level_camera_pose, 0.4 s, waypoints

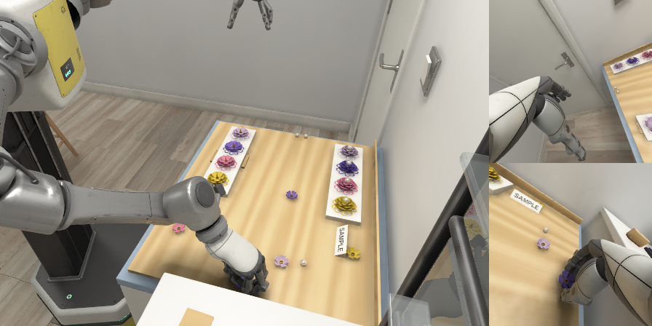R 7 671 415, 0 100 0, 87 0 -50, 36, tips 14 22 134, 26 74 136, 7 74 135, -11 44 71. L 19 366 1146, 0 100 0, -100 0 -9, 104, tips 9 10 133, 25 -112 135, 6 -113 135, -11 -113 131. Base. Camera 702, 1 64 77, 100 -1 0
R502668354500600500587500450036t500500500i500500500m500500500r500500500 L505592537500600500400500491104t500500500i500500500m500500500r500500500 B500500500

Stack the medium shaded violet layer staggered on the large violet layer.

R501657364501600500591500459031t501503500i500498500r500500498 L505591537500600500400500491104
